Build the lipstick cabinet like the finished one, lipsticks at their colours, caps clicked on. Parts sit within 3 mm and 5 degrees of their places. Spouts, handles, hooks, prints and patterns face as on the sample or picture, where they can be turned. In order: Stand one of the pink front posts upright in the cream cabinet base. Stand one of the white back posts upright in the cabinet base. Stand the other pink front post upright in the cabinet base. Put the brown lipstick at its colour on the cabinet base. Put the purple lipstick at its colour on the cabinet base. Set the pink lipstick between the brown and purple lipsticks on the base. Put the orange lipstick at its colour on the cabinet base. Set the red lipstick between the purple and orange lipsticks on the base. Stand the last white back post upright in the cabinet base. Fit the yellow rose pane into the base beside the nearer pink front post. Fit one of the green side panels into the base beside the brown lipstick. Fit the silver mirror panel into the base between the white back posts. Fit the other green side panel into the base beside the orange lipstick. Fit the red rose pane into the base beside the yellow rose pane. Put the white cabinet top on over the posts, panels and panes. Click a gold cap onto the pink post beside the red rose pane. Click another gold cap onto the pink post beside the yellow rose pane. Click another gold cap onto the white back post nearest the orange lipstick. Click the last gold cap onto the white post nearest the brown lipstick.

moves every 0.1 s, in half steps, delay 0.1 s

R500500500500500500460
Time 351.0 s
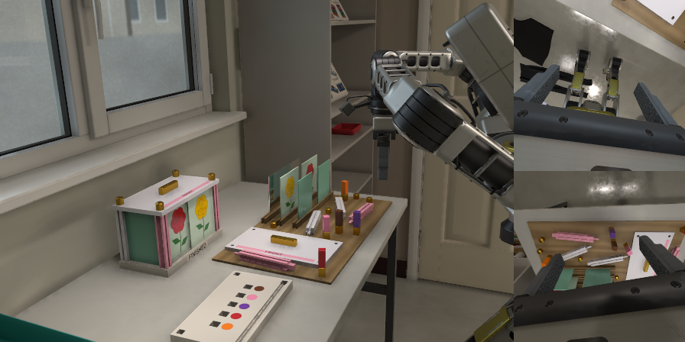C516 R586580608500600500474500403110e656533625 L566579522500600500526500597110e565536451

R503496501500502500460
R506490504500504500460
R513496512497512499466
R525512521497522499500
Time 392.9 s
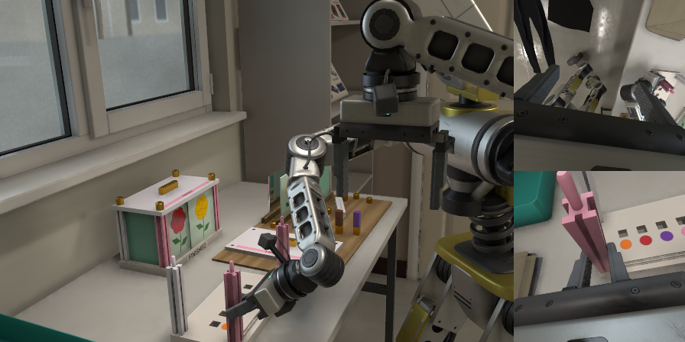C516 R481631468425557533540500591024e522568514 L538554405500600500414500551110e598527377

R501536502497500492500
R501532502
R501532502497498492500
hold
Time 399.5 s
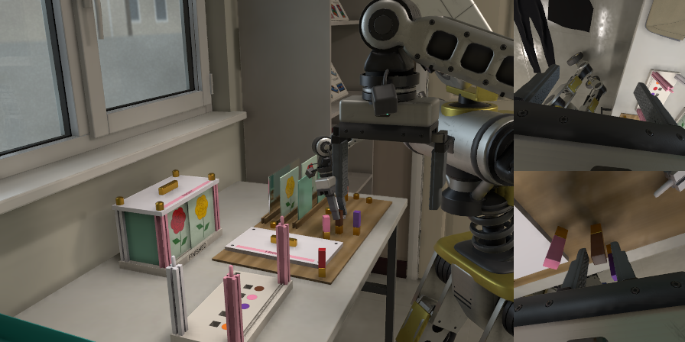C516 R556641607520597485561500579034e611561621 L538554405500600500414500551110e598527377

hold
hold
R500500500500500500466
hold
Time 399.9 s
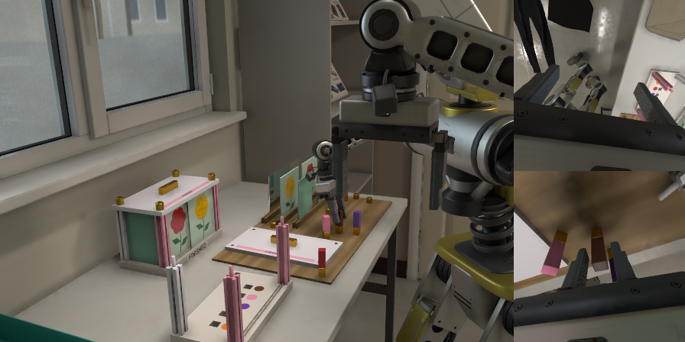C516 R556642607520597485561500579032e611561622 L538554405500600500414500551110e598527377

hold
hold
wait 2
R500486500
R500470500
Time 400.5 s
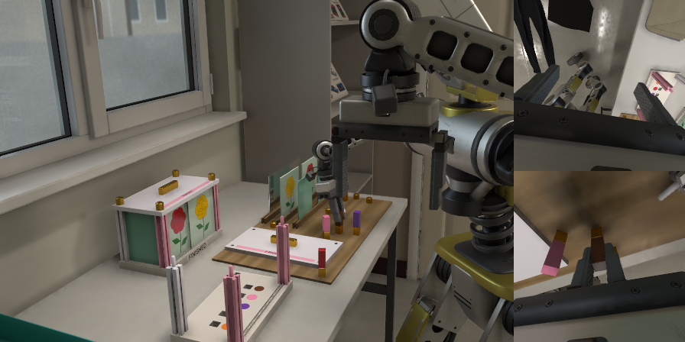C516 R556641607520597485561500579017e612561621 L538554405500600500414500551110e598527377

R500444500e517494494
R499420498e521492492
R491412486e508492497
R480418473499498498500e488492507
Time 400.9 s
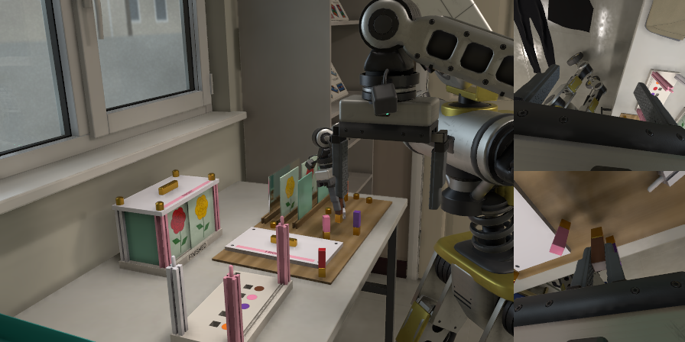C516 R556628607520597485561500579017e615559620 L538554405500600500414500551110e598527377

R459438451499496498500e451498518
R442462430499494498500e427502527
R434484418500492500500e398500524
R432500414500492500500e388496520
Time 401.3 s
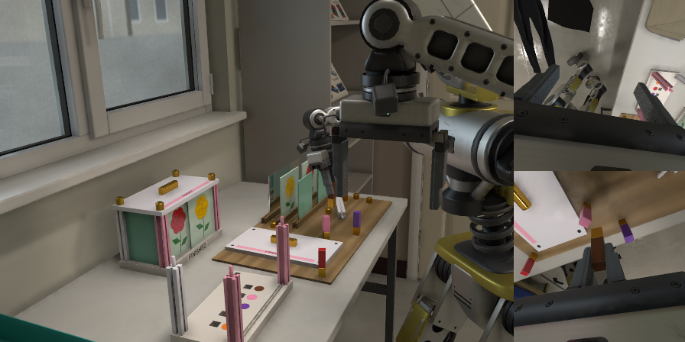C516 R546616595521597486558499581017e600559625 L538554405500600500414500551110e598527377

R430506413498494501500e383494511
R430510415498494501500
R430510415499494503500
R432512414498492501500
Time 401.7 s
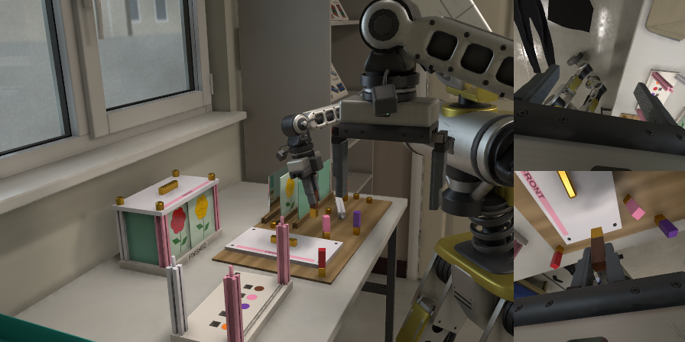C516 R530617576522597487554499584017e573557625 L538554405500600500414500551110e598527377

R432514414500492500500
R431516417501494502500
R431518417499494503500e391494446
R431518417498494501500e396494438
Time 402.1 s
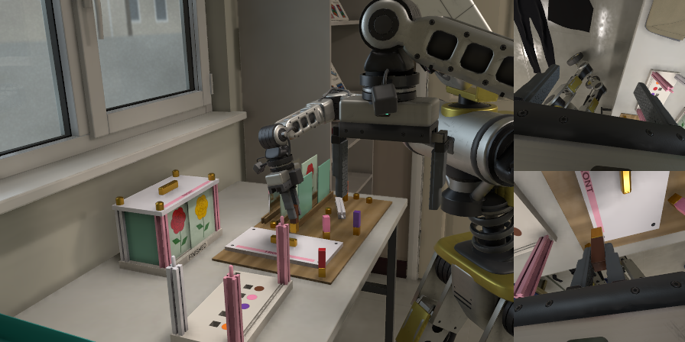C516 R515621558523597488549499587017e547556616 L538554405500600500414500551110e598527377

R431518417498492501500e406498430
R433522416500492500500e414504423
R433524416501494502500
R434528420499494503500
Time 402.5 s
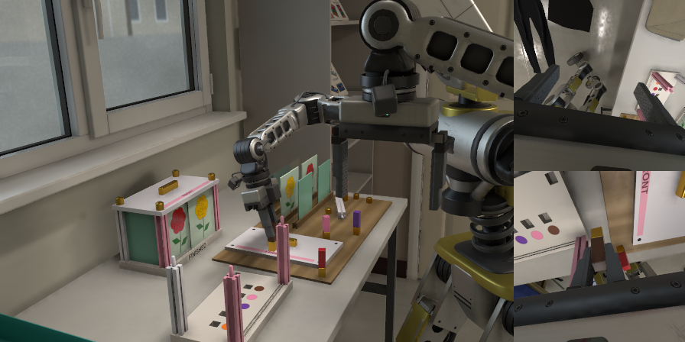C516 R500625540524597489544499590017e528556599 L538554405500600500414500551110e598527377

R442536428499494503500
R453544441500494500500
R471540466
R487530488
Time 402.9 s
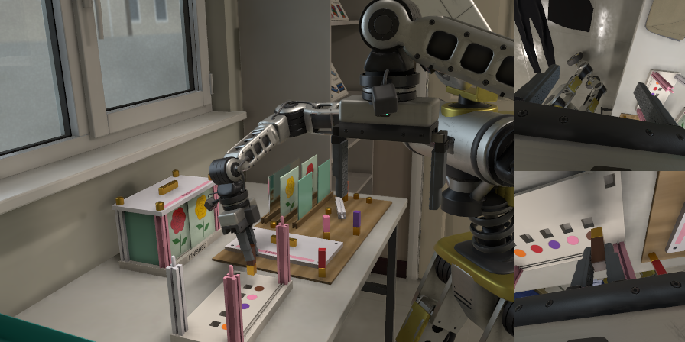C516 R489634525525596490540499591017e518561584 L538554405500600500414500551110e598527377

R496516499499500503500
R500506500
hold
hold
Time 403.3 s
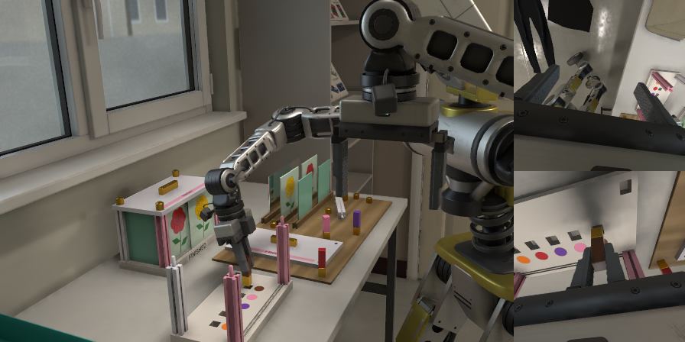C516 R488637524523597490540500591017e518562583 L538554405500600500414500551110e598527377

hold
hold
R501506502
R501514502
R501518502
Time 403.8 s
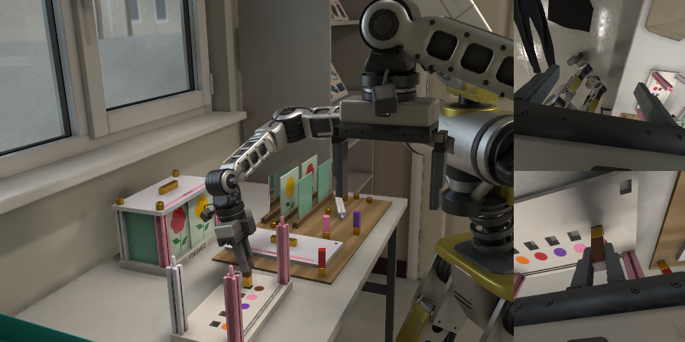C516 R488638525524597490540500591017e518563583 L538554405500600500414500551110e598527377

R500518500
R500512500
hold
hold
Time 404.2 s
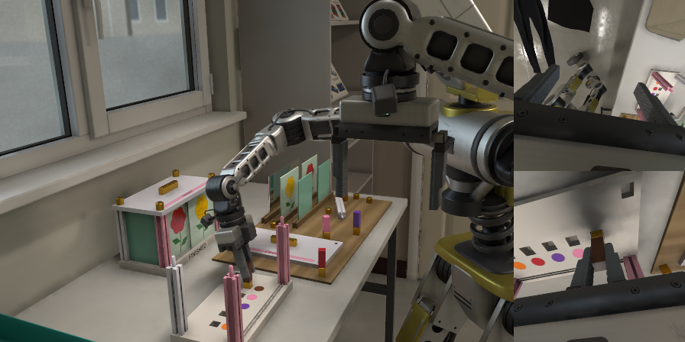C516 R488641525523597490540500591017e518564583 L538554405500600500414500551110e598527377

hold
R500504500
R500506500500500500517
R500506500
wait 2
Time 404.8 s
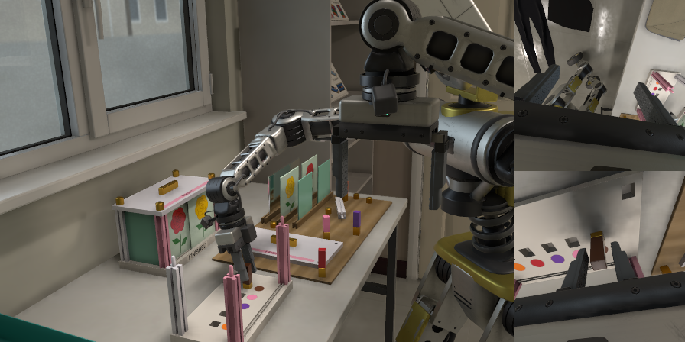C516 R488642525524597490540500591034e518565583 L538554405500600500414500551110e598527377

R500498500
R500488500
R500472500
R500448500
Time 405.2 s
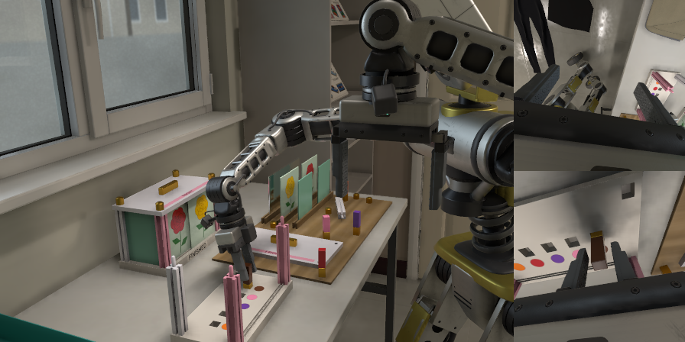C516 R488640525523597490540500591034e518563583 L538554405500600500414500551110e598527377

R500426500
R500408500
R501400502e505452513 Le500498500
R510404509
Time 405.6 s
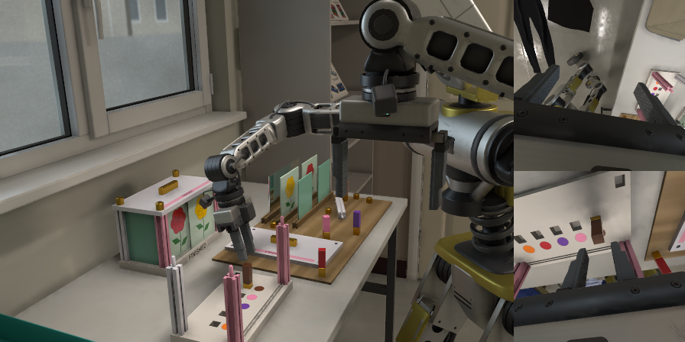C516 R488623525523597490541500591034e519555586 L538554405500600500414500551110e598527377

R522414520
R540438541
R557462558499502498500
R568486569
